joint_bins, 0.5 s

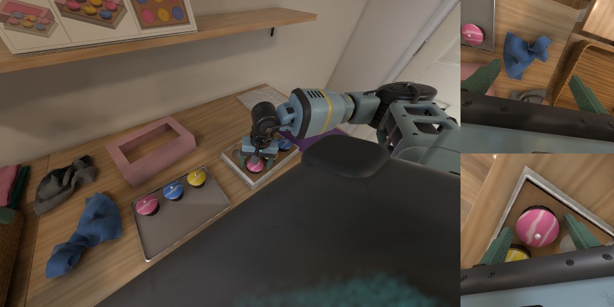R joints 94 71 -88 128 -103 83 -81, 367 -314 45, 0 0 -100, 65 76 0, 84. L joints 126 57 -87 114 105 -101 60, 422 270 256, 0 0 -100, -1 100 0, 110. Torso joints 458. Base. Head -35 50. Camera 145 -44 510, 53 -37 -77, -57 -82 0

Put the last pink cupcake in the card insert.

148 115 147 134 156 157 144 195 128 128 128 128 128 128 128 255 128 128 128 128 128 128
